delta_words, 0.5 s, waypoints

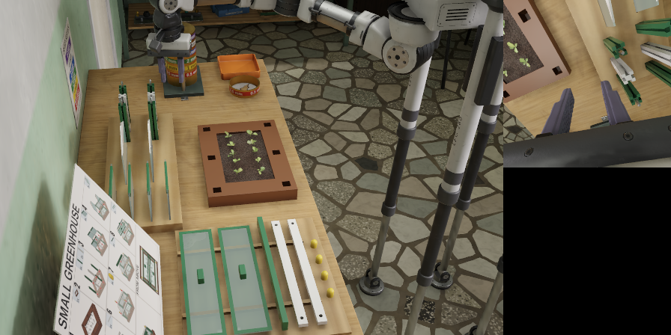R -207 803 1449, 1 100 0, -100 1 5, 37. Base. Camera 1013, 1 61 79, 100 -1 0

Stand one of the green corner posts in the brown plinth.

R left 48 down 12 near 37 ccw 11 B500499500
